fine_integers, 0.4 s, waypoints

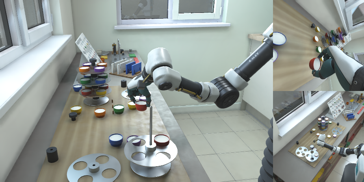R 448 -487 123, -30 -15 -94, 44 -90 0, 29, tips 15 15 125, 16 73 126, 6 44 64, -10 41 57, -21 40 52. Base. Camera 912 237 504, -49 -79 -36, -85 53 -1
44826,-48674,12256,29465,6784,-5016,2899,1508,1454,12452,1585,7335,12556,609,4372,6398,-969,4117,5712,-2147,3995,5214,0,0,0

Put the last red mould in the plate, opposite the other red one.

53500,-40171,14073,29184,7765,-4917,1417,1610,3054,12237,1730,5782,12248,609,4472,6298,-1069,4217,5612,-2147,4095,5114,-7,-7,3
